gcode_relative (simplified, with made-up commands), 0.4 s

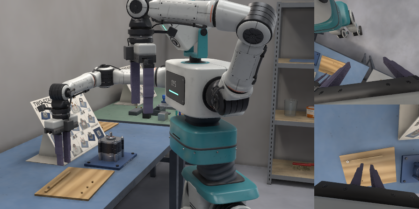R 528 -143 939, -1 0 -100, -73 -68 1, 25. L 337 284 1225, 0 0 -100, 0 100 0, 128. Base. Camera 610 1371 1450, -27 -94 -20, -96 28 0

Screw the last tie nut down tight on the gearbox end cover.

T1 G91 G1 X49.6 Y57.6 Z-22.4 A0.1 B-0.1 C14.4 S25.2
